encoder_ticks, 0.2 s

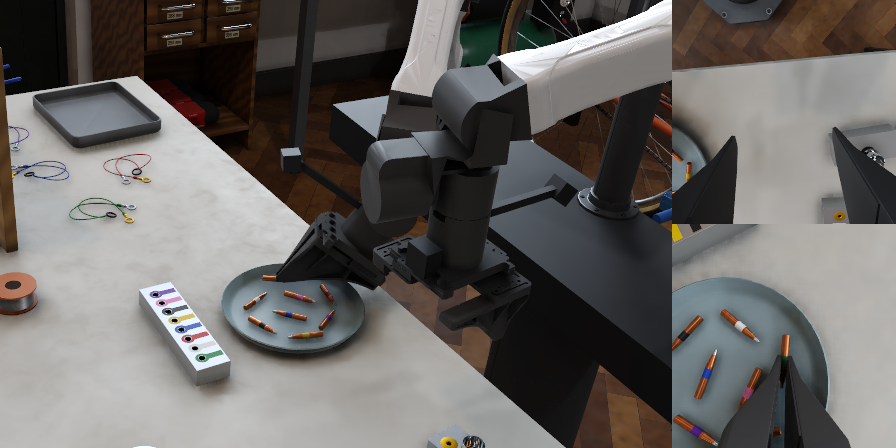R joints 47 39 96 32 120 -104, 463 -49 24, 50 -20 -84, -51 -85 -11, 5. L joints 14 27 81 75 88 18, 382 198 113, -6 -2 -100, -7 100 -1, 75. Camera 973 768 686, -49 -70 -52, -85 52 11
2580,2489,3140,2408,3415,863,5,2211,2358,2970,2898,3050,2256,75

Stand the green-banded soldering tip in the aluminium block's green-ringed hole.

2580,2487,3086,2436,3410,966,0,2211,2358,2970,2898,3050,2256,75
